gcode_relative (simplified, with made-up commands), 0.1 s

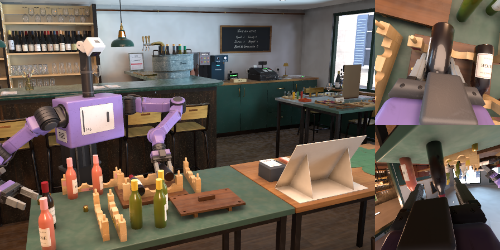R 390 -488 921, 74 56 -38, -60 80 0, 80. L 529 111 898, 56 -25 -79, -41 -91 0, 54. Base. Camera 1741 -942 1507, -69 69 -22, 71 70 -2

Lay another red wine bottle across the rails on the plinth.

T1 G91 G1 X11.5 Y9.0 Z-9.2 A0.1 B-0.3 C0.1 S79.5
T2 G91 G1 X0.2 Y-0.5 Z-8.8 A-0.2 B-0.3 C0.3 S43.8
